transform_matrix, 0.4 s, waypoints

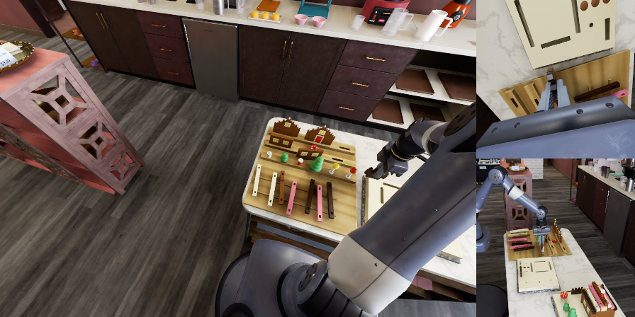R 537 -174 135, 1 0 -100, -100 -2 -1, 10. Base. Camera 8 179 752, 53 21 -82, 37 -93 0
matrix: 0.018 -1.000 0.005 0.537 -1.000 -0.018 0.001 -0.174 -0.001 -0.005 -1.000 0.135; gripper: 0.010
base: 0.000 0.000 0.000

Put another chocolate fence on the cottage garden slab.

matrix: -0.008 -1.000 0.002 0.403 -1.000 0.008 0.000 -0.235 0.000 -0.002 -1.000 0.113; gripper: 0.008
